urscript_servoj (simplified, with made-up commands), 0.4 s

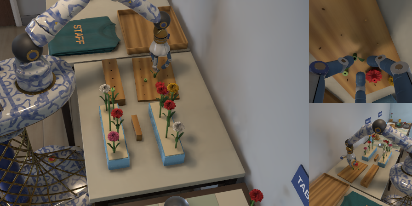R joints -1 51 -17 82 17 50 64, 599 -93 77, 0 0 -100, 9 -100 0, 27, tips 0 -22 147, 18 11 147, -18 11 147. Torso joints 566. Base. Camera -184 -1195 1225, 40 57 -72, 84 -54 4
servoj([-0.0220, 0.8925, -0.3016, 1.4255, 0.3019, 0.8714, 1.1115])
rq_move(207)
set_thumb([0.000, -0.022, 0.147])
set_index([0.018, 0.011, 0.147])
set_middle([-0.018, 0.011, 0.147])
set_torso([0.566])
set_base([0.000, 0.000, 0.0000])

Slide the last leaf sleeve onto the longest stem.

servoj([-0.0126, 0.9263, -0.2842, 1.4459, 0.3191, 0.8141, 1.0970])
rq_move(209)
set_thumb([0.000, -0.020, 0.147])
set_index([0.017, 0.010, 0.147])
set_middle([-0.017, 0.010, 0.147])
set_base([0.000, 0.000, 0.0001])
